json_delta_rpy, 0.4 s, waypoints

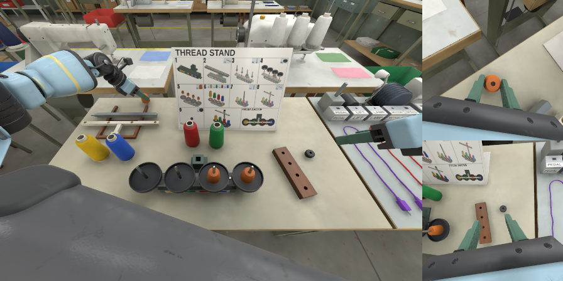R 511 -246 953, 42 27 -87, 54 -84 0, 52. L 677 506 800, 44 -24 -87, -49 -87 0, 34. Base. Head 17 53. Camera 210 22 1220, 57 17 -80, 29 -96 0

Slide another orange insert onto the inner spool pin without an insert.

{"right": {"position": {"x": -0.5, "y": -0.2, "z": 0.1}, "rotation": {"roll": 0.0, "pitch": 0.1, "yaw": 0.0}}, "left": {"position": {"x": -102.2, "y": -106.2, "z": 61.2}, "rotation": {"roll": 0.1, "pitch": 0.0, "yaw": -27.9}, "grip": 0.18}, "base": {"forward": 0.0, "left": -0.1, "turn_left": 0.0}}
